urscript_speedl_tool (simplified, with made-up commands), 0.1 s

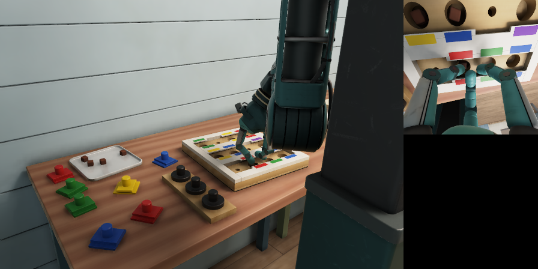R 156 366 737, 10 99 5, 99 -10 -6, 19, tips 0 -22 152, 18 11 153, 9 -5 135. Base. Camera 411, 0 37 93, 100 0 0

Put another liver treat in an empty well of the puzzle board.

speedl(in_tool([-0.018, -0.033, -0.027, 0.33, -0.19, -0.08]), a=5)
rq_move(223)
set_thumb([0.000, 0.000, 0.000])
set_index([0.000, 0.000, 0.000])
set_middle([0.000, 0.000, 0.000])
set_base([0.000, 0.000, 0.00])
